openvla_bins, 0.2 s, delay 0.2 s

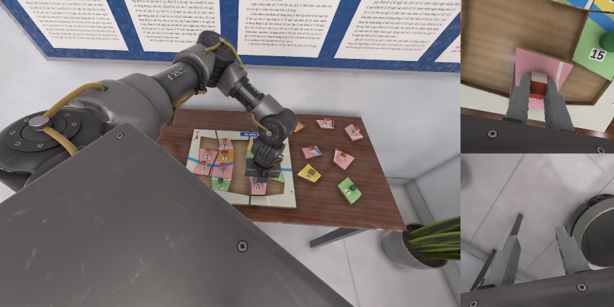R 606 421 428, 0 54 84, -69 61 -39, 44. L 105 99 713, 0 54 84, 100 5 -4, 18. Base. Head 40 57. Camera 1470, 0 -54 -84

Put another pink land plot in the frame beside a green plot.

128 128 128 128 128 128 101 128 130 133 128 128 128 29 128 128 128 128 128
